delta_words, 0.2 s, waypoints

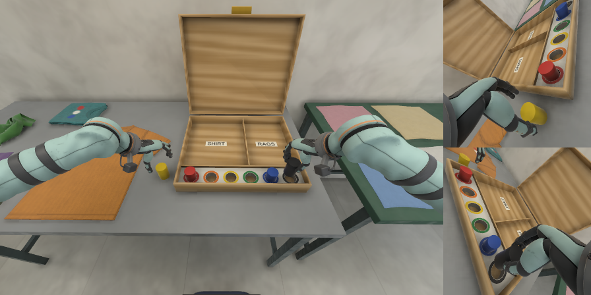R 212 388 304, 0 100 0, -43 0 90, 30, tips 13 17 105, 18 58 105, 3 60 105. L -203 428 340, 0 100 0, -59 0 -81, 66, tips 13 0 105, 17 -79 106, 3 -79 106. Base. Head 0 35. Camera 507, 0 72 69, 100 0 0

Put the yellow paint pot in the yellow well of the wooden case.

R right 18 down 7 away 9 cw 1 close 15t502523494i499486496m500492497 L down 13 open 1t500500500i500500500m500500500 B500500500 E501500
